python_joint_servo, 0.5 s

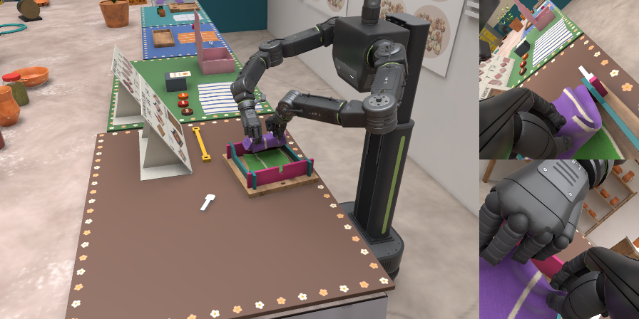R joints 78 2 -92 59 114 -48 -50, 533 152 127, -1 12 -99, -5 99 12, 0, tips 15 35 102, 20 48 105, 6 47 104, -9 36 46, -19 35 42. L joints 69 59 -83 114 94 -50 -31, 445 143 127, 0 -1 -100, -21 98 -1, 0, tips 14 -32 104, 19 -44 104, 5 -40 106, -9 -36 47, -18 -35 43. Torso joints 739. Base. Camera 872 1422 851, -18 -83 -52, -97 23 -2
right.servo_j([1.365, 0.042, -1.613, 1.035, 1.985, -0.840, -0.867])
right.gripper.move(0.000)
right.move_thumb(0.015, 0.035, 0.102)
right.move_index(0.020, 0.048, 0.105)
right.move_middle(0.006, 0.047, 0.104)
right.move_ring(-0.009, 0.036, 0.046)
right.move_little(-0.019, 0.035, 0.042)
left.servo_j([1.201, 1.033, -1.445, 1.981, 1.634, -0.880, -0.534])
left.gripper.move(0.000)
left.move_thumb(0.014, -0.032, 0.104)
left.move_index(0.019, -0.044, 0.104)
left.move_middle(0.005, -0.040, 0.106)
left.move_ring(-0.009, -0.036, 0.047)
left.move_little(-0.018, -0.035, 0.043)
torso.move(0.739)
base.move(0.000, 0.000, 0.000)

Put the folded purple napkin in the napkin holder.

right.servo_j([1.226, -0.140, -1.558, 0.779, 1.990, -0.790, -1.026])
right.move_thumb(0.015, 0.050, 0.095)
right.move_index(0.018, 0.038, 0.101)
right.move_middle(0.004, 0.039, 0.100)
right.move_ring(-0.009, 0.036, 0.047)
right.move_little(-0.018, 0.035, 0.042)
left.servo_j([1.087, 1.132, -1.449, 1.915, 1.705, -0.823, -0.766])
left.move_thumb(0.015, -0.053, 0.095)
left.move_index(0.018, -0.039, 0.101)
left.move_middle(0.004, -0.028, 0.098)
left.move_little(-0.018, -0.034, 0.043)
